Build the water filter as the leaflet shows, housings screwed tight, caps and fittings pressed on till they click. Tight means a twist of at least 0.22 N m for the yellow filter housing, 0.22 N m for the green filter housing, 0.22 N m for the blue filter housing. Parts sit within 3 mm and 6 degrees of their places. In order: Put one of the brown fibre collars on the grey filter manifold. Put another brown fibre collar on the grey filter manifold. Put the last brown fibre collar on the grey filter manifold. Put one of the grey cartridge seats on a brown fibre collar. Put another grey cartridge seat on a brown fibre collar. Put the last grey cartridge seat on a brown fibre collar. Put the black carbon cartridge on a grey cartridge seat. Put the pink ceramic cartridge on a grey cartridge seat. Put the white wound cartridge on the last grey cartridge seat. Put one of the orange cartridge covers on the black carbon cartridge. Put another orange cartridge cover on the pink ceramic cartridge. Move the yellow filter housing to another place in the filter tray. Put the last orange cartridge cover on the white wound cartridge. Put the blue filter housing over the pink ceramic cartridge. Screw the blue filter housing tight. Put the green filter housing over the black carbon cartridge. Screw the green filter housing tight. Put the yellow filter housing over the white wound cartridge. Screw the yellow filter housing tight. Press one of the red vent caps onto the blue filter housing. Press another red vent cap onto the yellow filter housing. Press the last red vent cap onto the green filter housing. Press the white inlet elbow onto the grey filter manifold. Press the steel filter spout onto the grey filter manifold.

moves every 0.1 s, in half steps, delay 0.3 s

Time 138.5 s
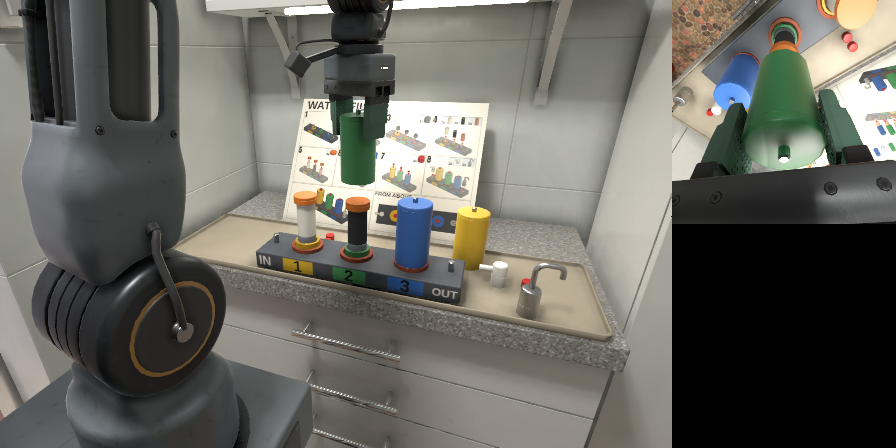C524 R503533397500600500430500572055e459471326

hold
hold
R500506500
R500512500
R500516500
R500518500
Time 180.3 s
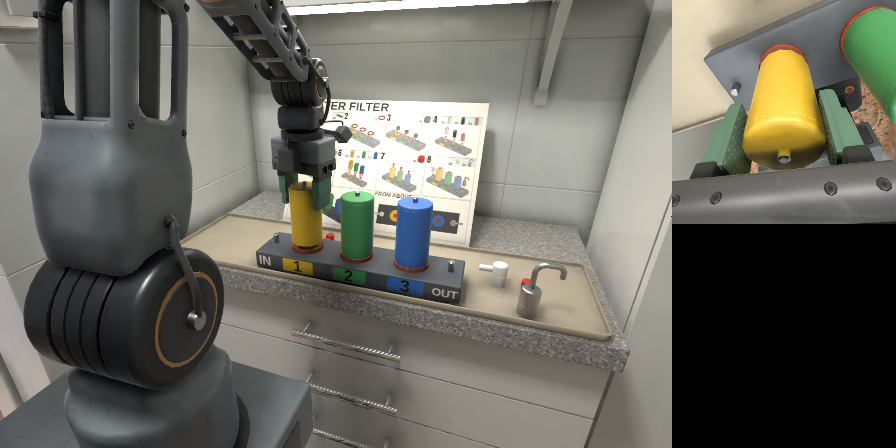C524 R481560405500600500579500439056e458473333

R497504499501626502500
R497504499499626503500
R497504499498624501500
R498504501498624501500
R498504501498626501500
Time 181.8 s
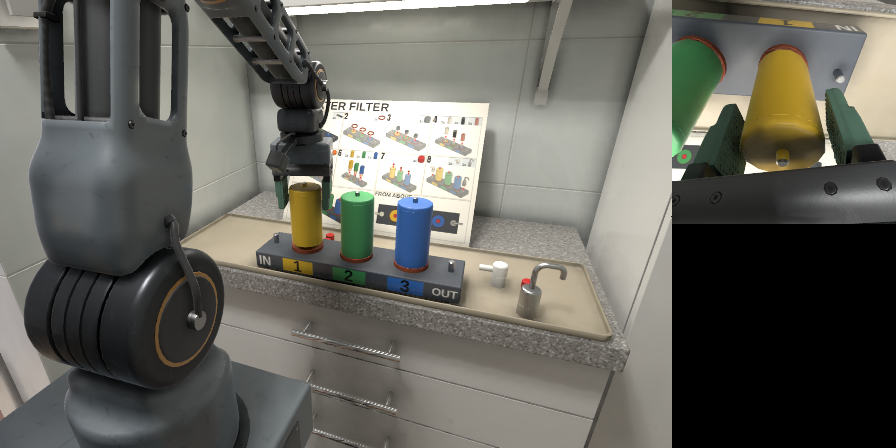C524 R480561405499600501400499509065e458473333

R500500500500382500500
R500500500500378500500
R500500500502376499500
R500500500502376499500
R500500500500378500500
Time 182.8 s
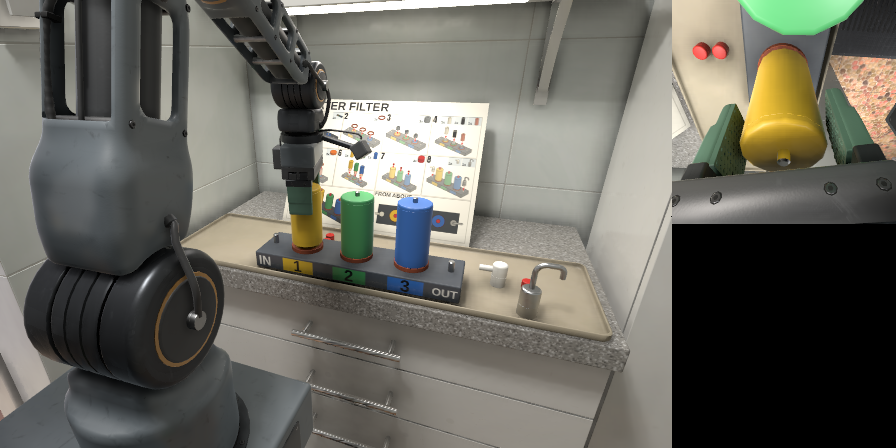C524 R480561405499600500501500400065e458473334

R500500500500376500500
R500500500500376500500
R500500500500376500500
R500500500502376499500
R500500500502378499500
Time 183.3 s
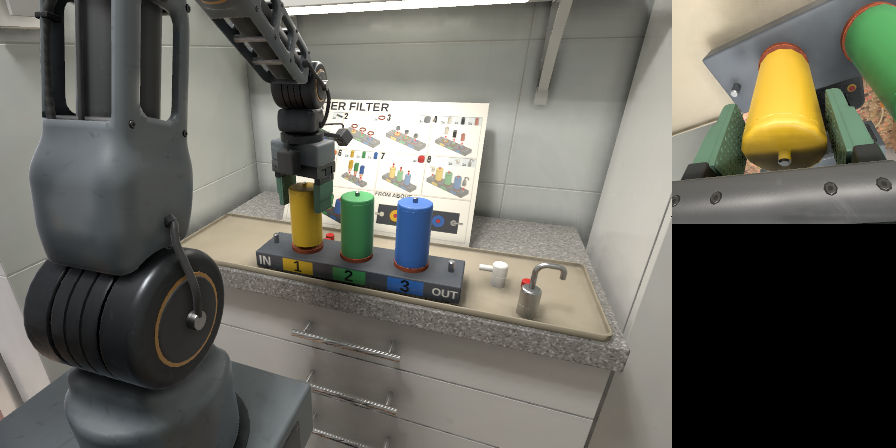C524 R480561405499600500594501467065e458473334

R500500500500378500500
R500500500500378500500
R500500500500376500500
R502500499500376500500
R500500500500376500500
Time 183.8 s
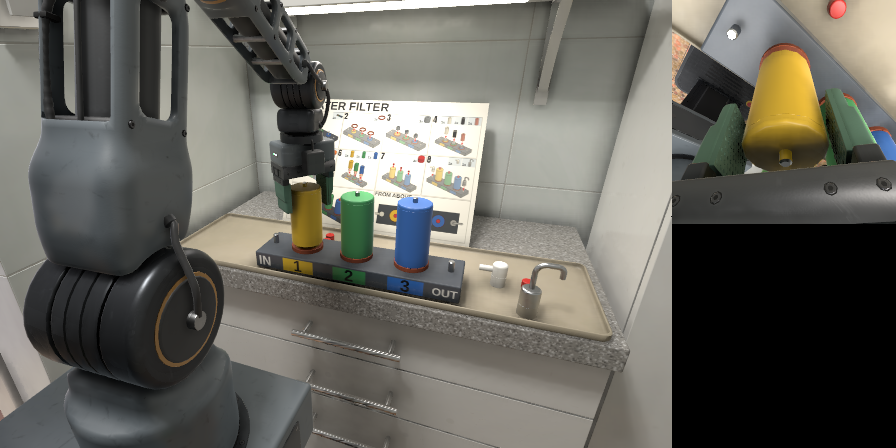C524 R480561405499600500572500570065e458473334

R500500500500378500500
R500500500500378500500
R500500500500378500500
R500500500500384500497
R500500500503422501500
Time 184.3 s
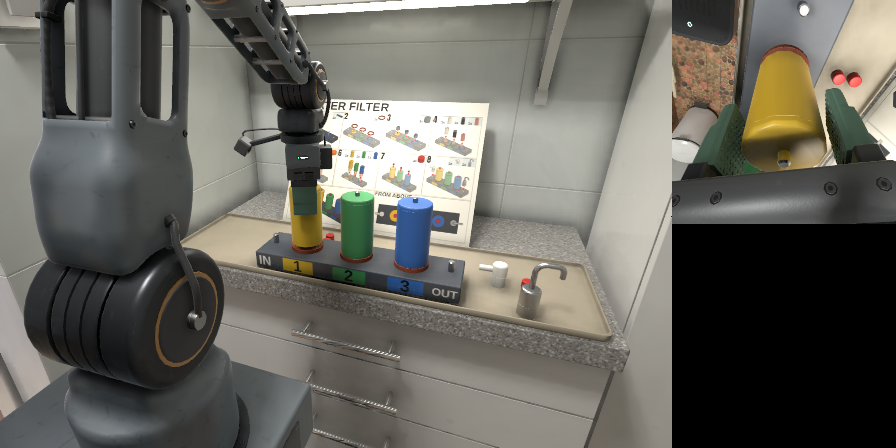C524 R480561405499600500469500595065e458473334

R500500500501466502500
R502500499500492500500
R501500502500500500497
R500500500500500500500
R500498500500500500497
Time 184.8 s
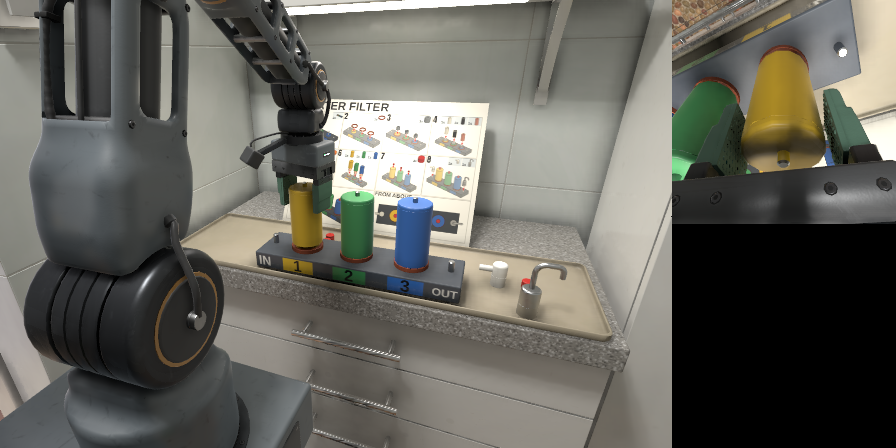C524 R480561405499600500416499554062e458473334

hold
R500500500500500500497
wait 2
R500500500500550500500
R500500500500600500497
R500500500500622500500
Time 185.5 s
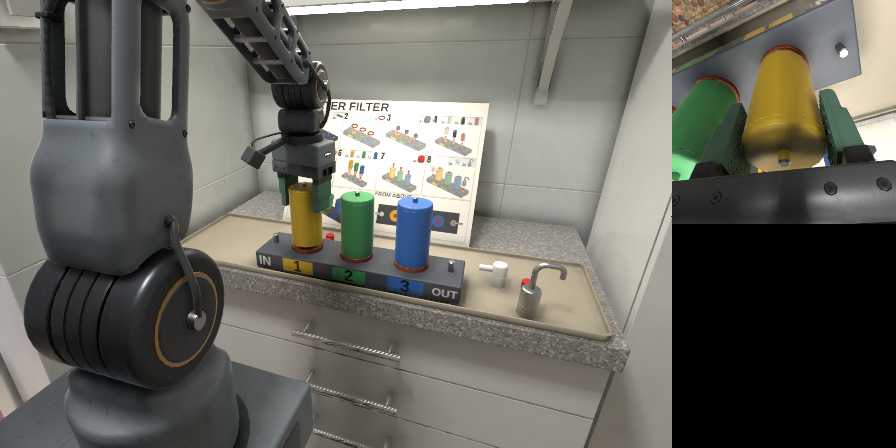C524 R481561405499600500416499554056e458473334

R500500500500624500500
R500500500500624500500
R500500500498624501500
R500500500498626501500
R500500500498624501500
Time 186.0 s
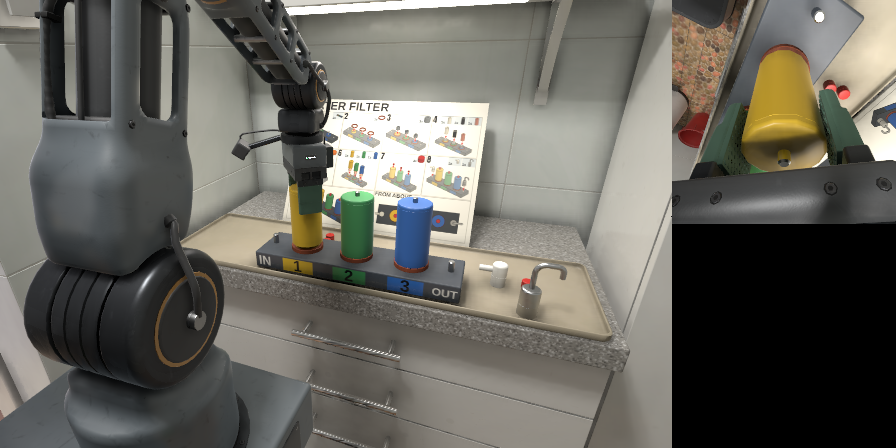C524 R481561405499600500478499598056e458473334

R500500500498624501500
R500500500498624501500
R500500500498624501500
R500500500498624501500
R500500500498624501500
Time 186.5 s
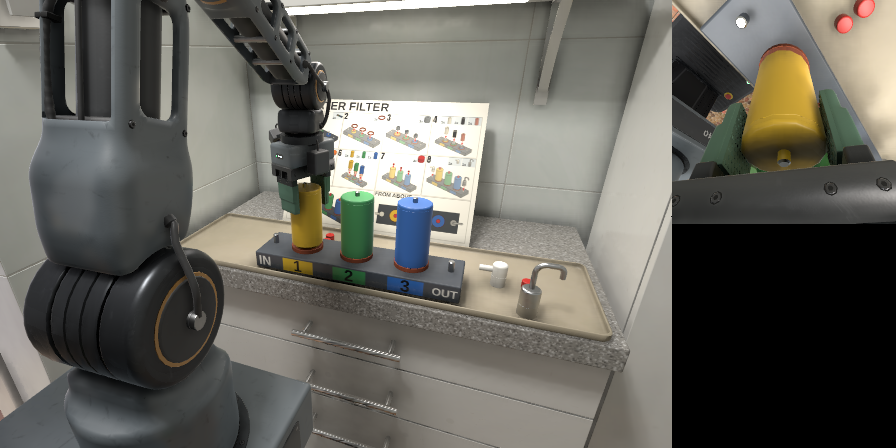C524 R481562405500600501585500553056e458473334

R500500500499624503500
R500500500499624503500
R500500500499624503500
R500500500501624502500
R500500500501624502500
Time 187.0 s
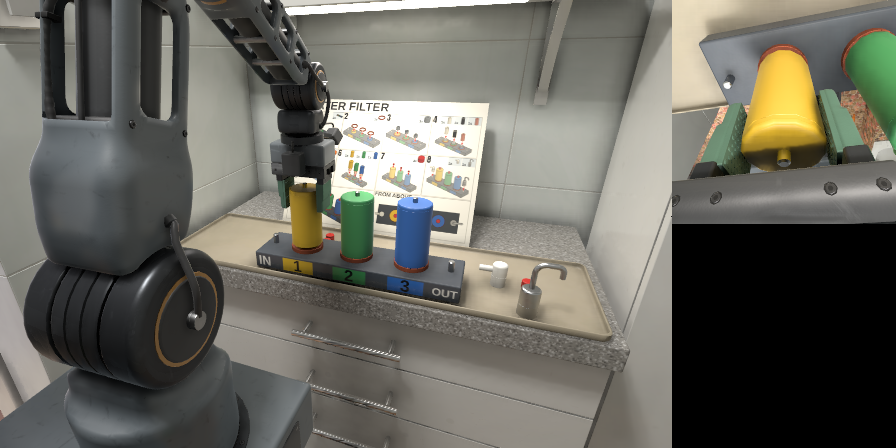C524 R481562405500600500590500456056e458473334

R500500500501624502500
R500500500501624502500
R500500500501624502500
R500500500501624502500
R500500500501624502500
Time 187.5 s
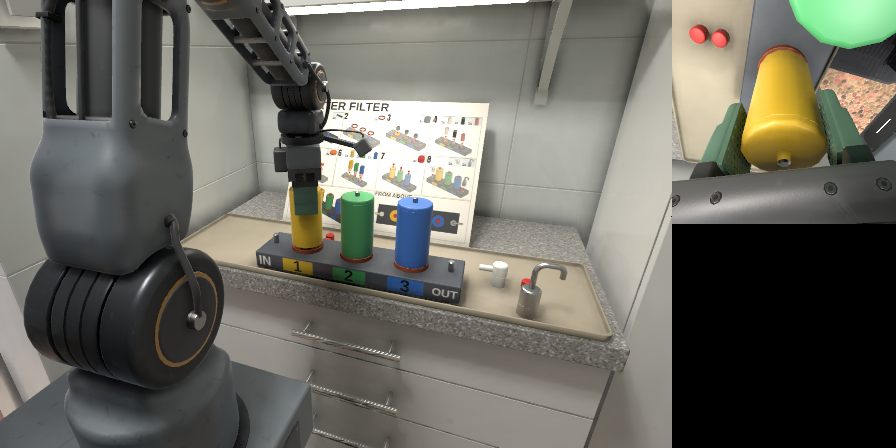C524 R481562405500600500489500401056e458473334

R500500500500624500500
R500500500500624500500
R500500500501616502509
R500500500501576502500
hold
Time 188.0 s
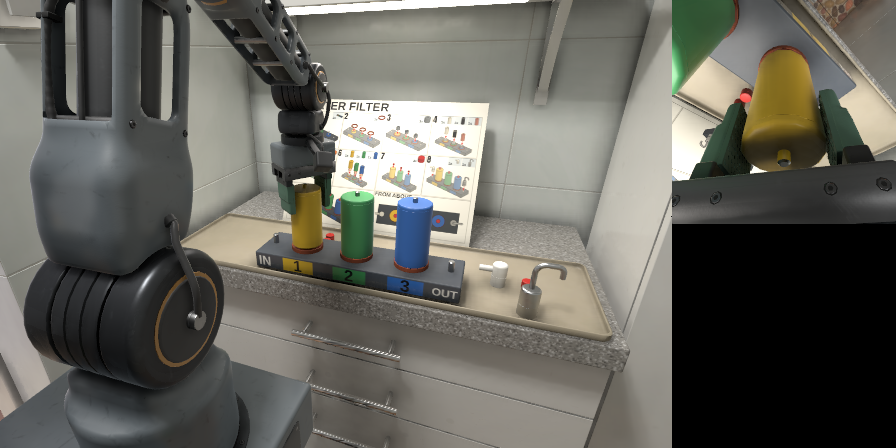C524 R481562405500600500406500466056e458473334

hold
hold
R500500500500500500500
R500500500500492500500
R500500500500450500500
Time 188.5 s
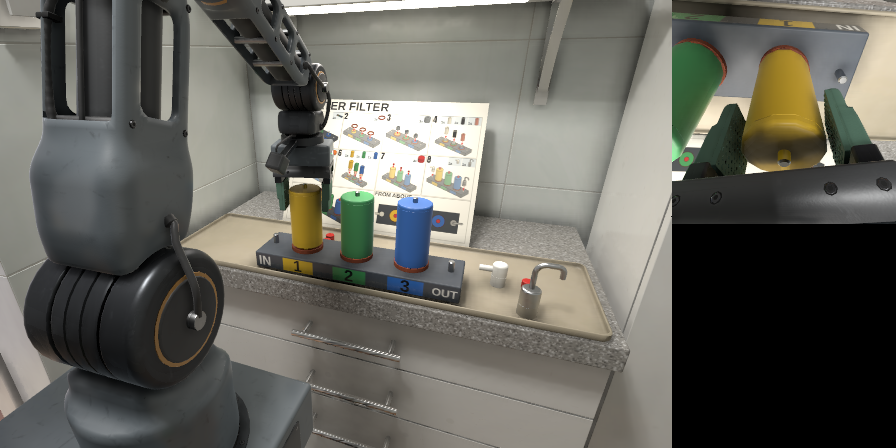C524 R481562405499600500401499510065e458473334

R500500500500406500500
R500500500500382500500
R500500500500378500500
R500500500500376500500
R500500500500376500500
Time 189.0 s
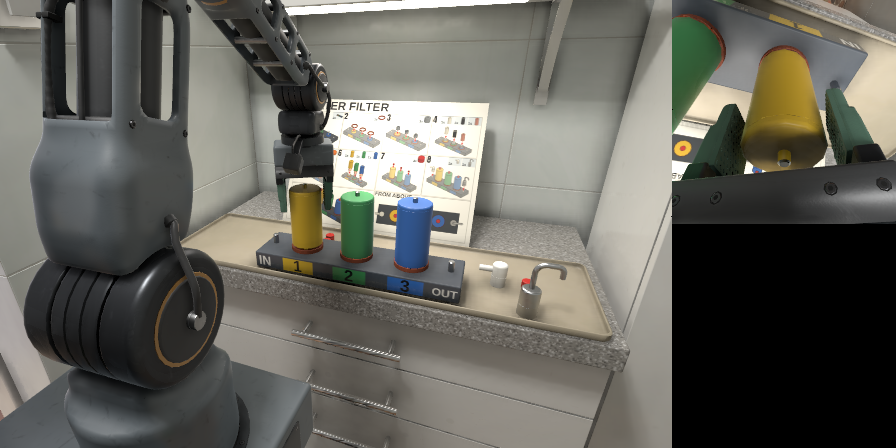C524 R481562405499600500406499466065e458473334

R500500500502376499500
R500500500502378499500
R500500500500376500500
R500500500500376500500
R500500500500376500500
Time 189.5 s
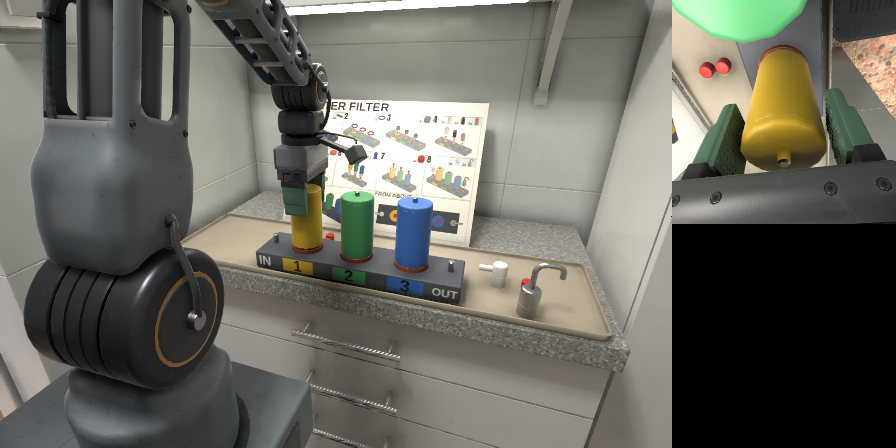C524 R481562405500600500489500401065e458473334

R500498500500378500500
R500498500500378500500
R500500500500378500500
R500500500500376500500
R500500500500376500500
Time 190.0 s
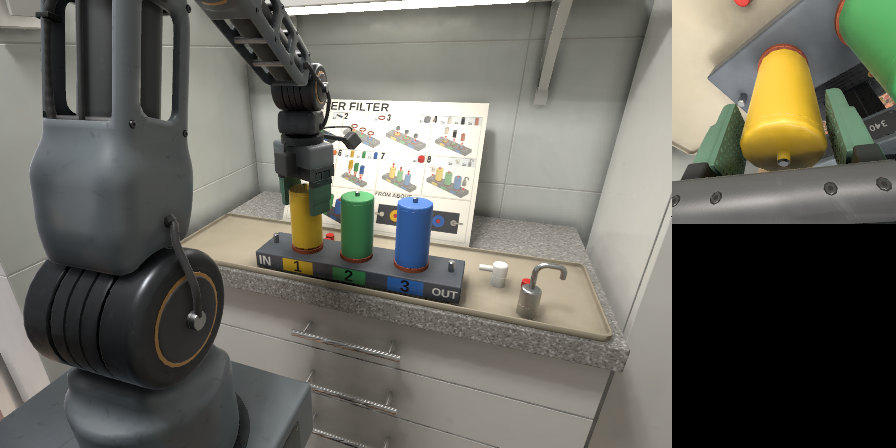C524 R481562405499600500584501446065e458473334

R500500500502376499500
R500500500502376499500
R500500500500376500500
R500500500500378500500
R500500500500378500500
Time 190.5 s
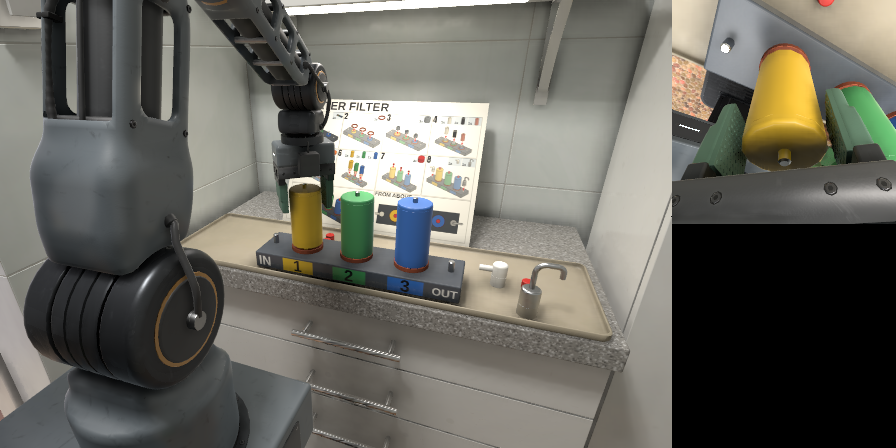C524 R481562405499600500586500552065e458473334

R500500500500376500500
R500500500500376500500
R500500500502378499500
R500500500502376499500
R500500500500384500497
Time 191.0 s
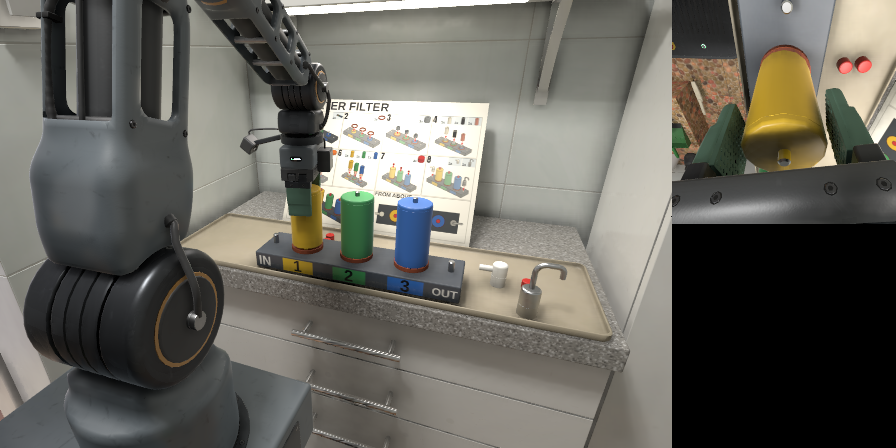C524 R481562405499600500503500600065e458473334

R500500500500424500500
R500500500500466500500
hold
R500500500500498500497
R500500500500500500497
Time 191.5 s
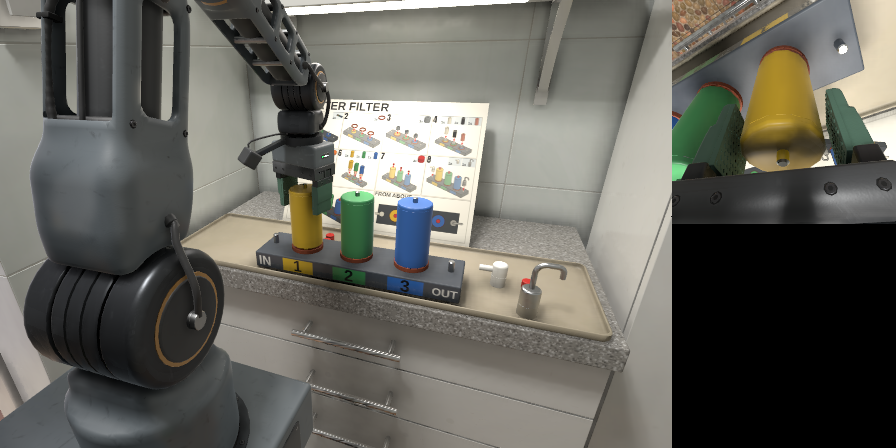C524 R480562405500600500417500556065e458473334

R500500500500500500497
R500500500500502500497
R500500500500502500497
R500500500500500500497
hold
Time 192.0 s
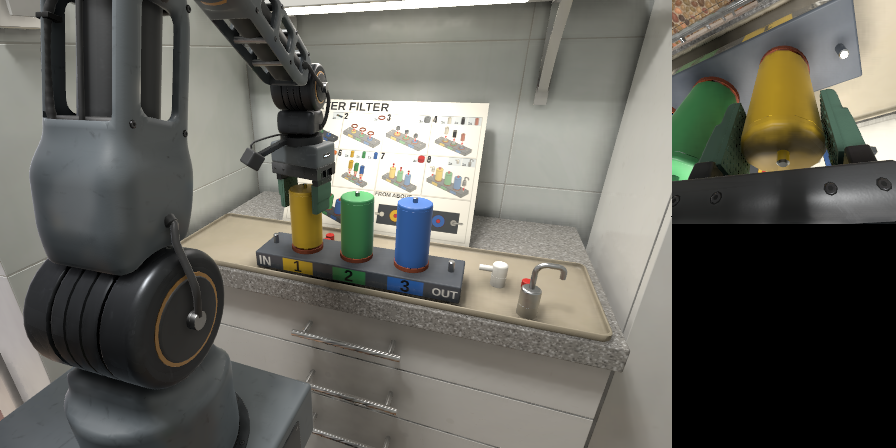C524 R481562405500600500416500554056e458473334

R500500500500500500497
R500500500500508500500
R500500500500550500500
R500500500500596500500
R500500500500618500500
R500500500500622500500
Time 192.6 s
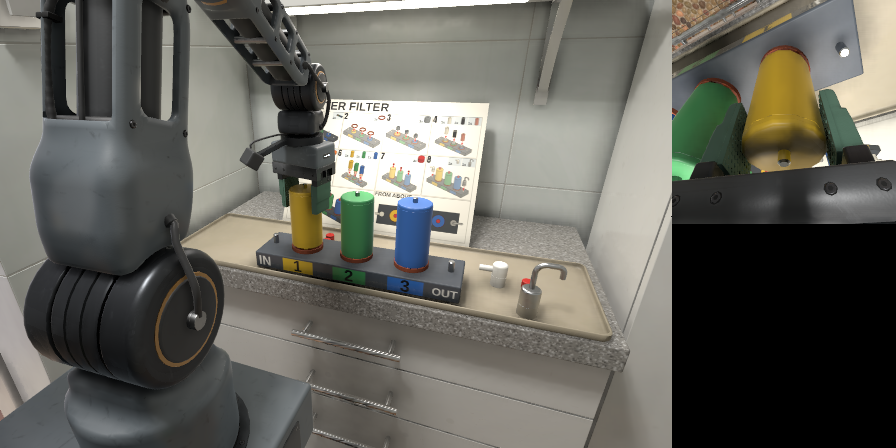C524 R481562405500600500424500565055e458473334

R500500500500624500500
R500500500500624500500
R500500500501624502500
R500500500501624502500
R500500500500624500500
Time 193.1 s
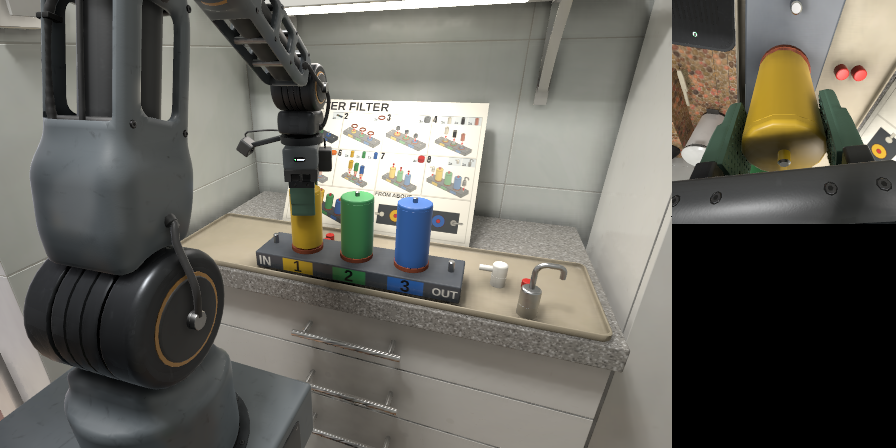C524 R481562405500600500523500597055e458473334

R500500500498624501500
R500500500498626501500
R499500498500626500500
R499500498500624500500
R499500498498624501500
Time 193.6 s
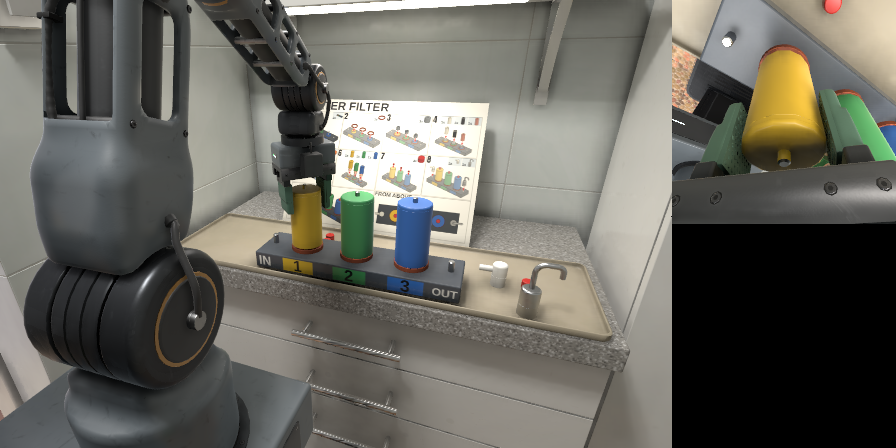C524 R481562405500600500598500521055e458473334

R499500498499624503500
R499500498499624503500
R499500498501624502500
R499500498500624500500
R499500498501624502500
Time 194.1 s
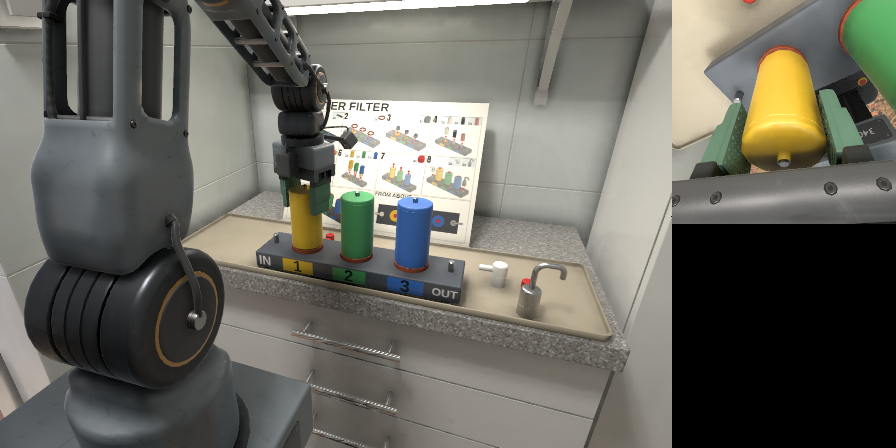C524 R481562405500600500562500421055e458473334

R497500499499624503500
R498500501499624503500
R498500501500624500500
R500500500500624500500
R500500500500624500500
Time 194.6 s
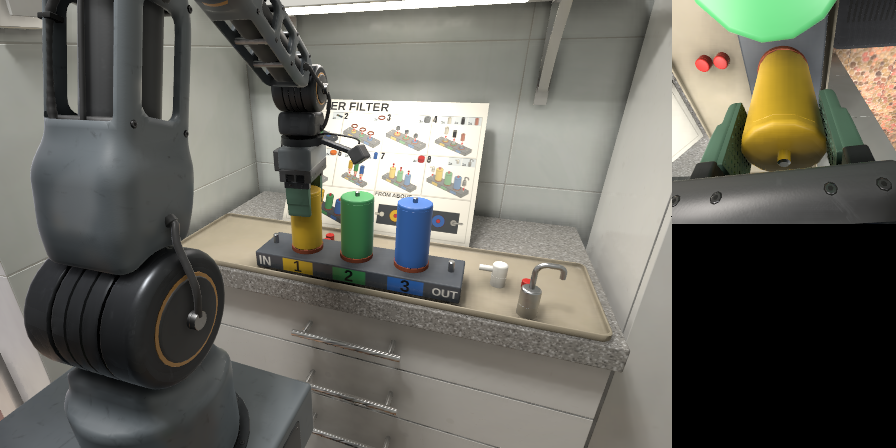C524 R481562405499600500456500410055e458473334

R500500500500624500500
R498500501500616500510
R498500501500574500500
R500500500500530500500
hold
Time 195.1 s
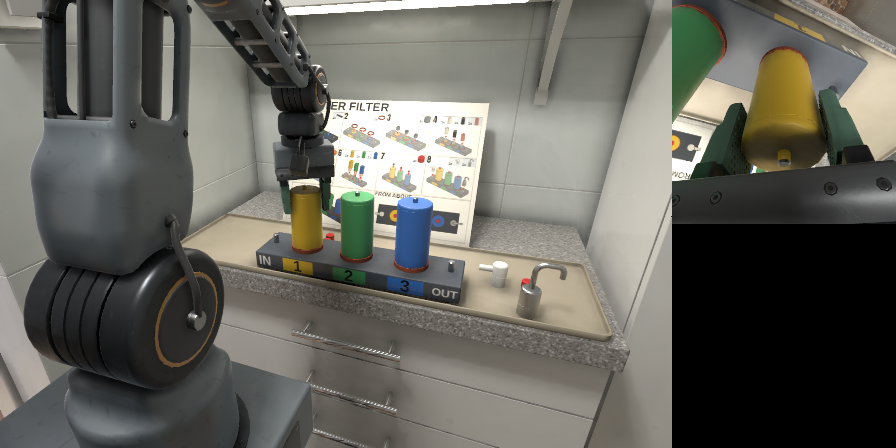C524 R481563405500600500401500488055e458473334

hold
hold
R500500500500492500500
R500500500500458500500
R500500500500420500500
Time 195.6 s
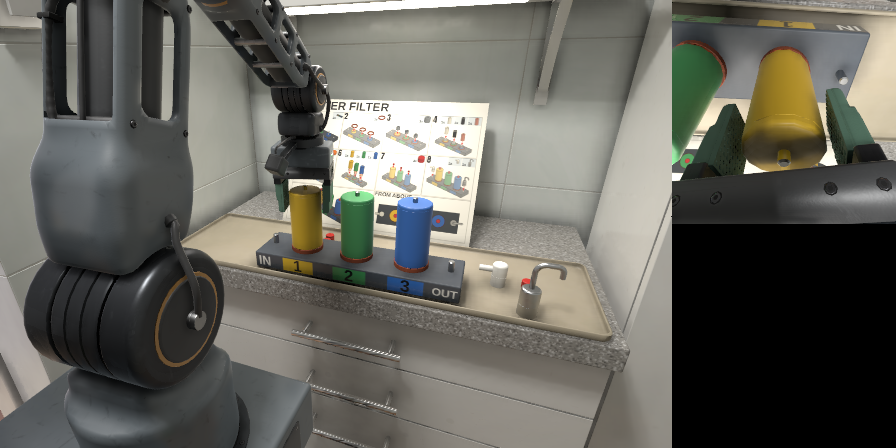C524 R481563405500600500401500511065e458473334

R500500500500402500500
R500500500500398500500
R500500500500396500500
R500500500500396500500
R500500500500398500500
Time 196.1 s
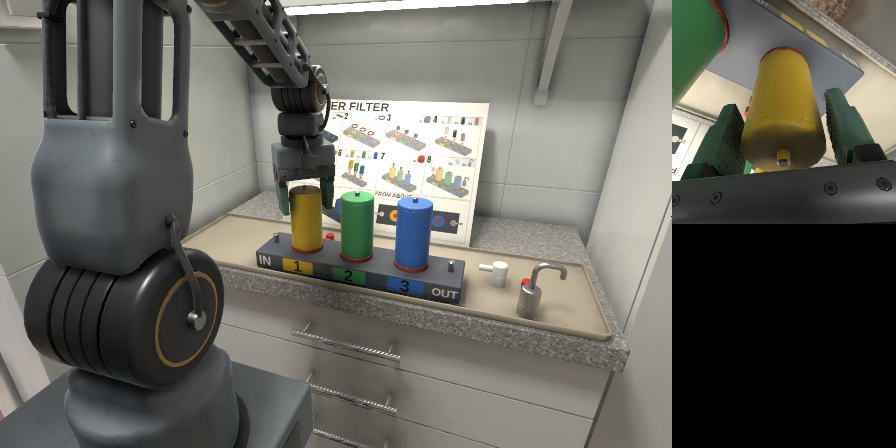C524 R481563405500600500414500448065e458473334

R500500500500398500500
R500500500500398500500
R500500500500404500497
R500500500500438500500
hold
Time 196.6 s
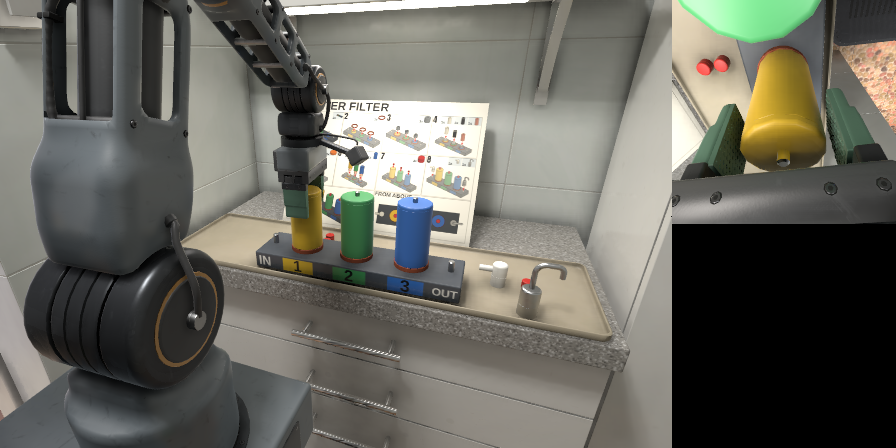C524 R481563405500600500491500400065e458473334

hold
hold
R500500500500500500497
hold
R500500500500500500497
